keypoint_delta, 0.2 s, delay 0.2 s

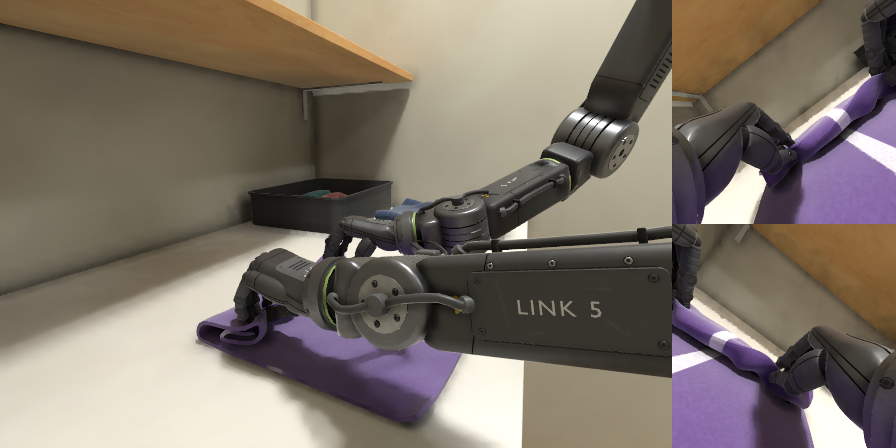R -13 185 530, -64 75 16, -69 -66 31, 0, tips 16 29 104, 18 43 106, 3 40 107, -10 39 102, -23 40 92. L -85 187 393, -48 75 46, 63 66 -41, 0, tips 12 -28 104, 18 -41 105, 2 -40 106, -11 -38 103, -23 -40 91. Base. Camera 220, 0 22 97, 100 1 0

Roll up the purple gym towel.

R489486504551530480538533484t497496500i500511499m500516499r499518501l497523501 L491485506545531471535535479t500502500i500487501m500482501r499480501l498479502 B500500500
